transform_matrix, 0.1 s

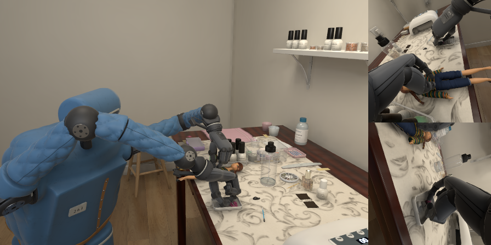R 698 186 8, 50 -7 -87, 29 95 9, 0, tips 17 35 108, 25 56 109, 6 45 64, -14 43 56. L 556 346 37, -7 -20 -98, -97 25 2, 0, tips 17 -35 123, 24 -56 123, 6 -44 66, -13 -42 59. Camera 1024 -525 502, -56 78 -28, 82 58 -1
right matrix: -0.818 0.289 0.497 0.698 0.296 0.953 -0.067 0.186 -0.493 0.092 -0.865 0.008; gripper: 0.000; thumb: 0.017 0.035 0.108; index: 0.025 0.056 0.109; middle: 0.006 0.045 0.064; ring: -0.014 0.043 0.056
left matrix: -0.241 -0.968 -0.072 0.556 -0.948 0.250 -0.198 0.346 0.210 0.020 -0.977 0.037; gripper: 0.000; thumb: 0.017 -0.035 0.123; index: 0.024 -0.056 0.123; middle: 0.006 -0.044 0.066; ring: -0.013 -0.042 0.059

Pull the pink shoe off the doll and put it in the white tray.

right matrix: -0.819 0.289 0.497 0.698 0.295 0.953 -0.067 0.186 -0.493 0.092 -0.865 0.008; gripper: 0.003; thumb: 0.017 0.032 0.107; index: 0.025 0.060 0.109; ring: -0.013 0.043 0.056
left matrix: -0.241 -0.968 -0.072 0.557 -0.948 0.250 -0.198 0.346 0.210 0.020 -0.978 0.033; thumb: 0.018 -0.039 0.122; index: 0.025 -0.056 0.123; middle: 0.006 -0.045 0.066; ring: -0.013 -0.042 0.058
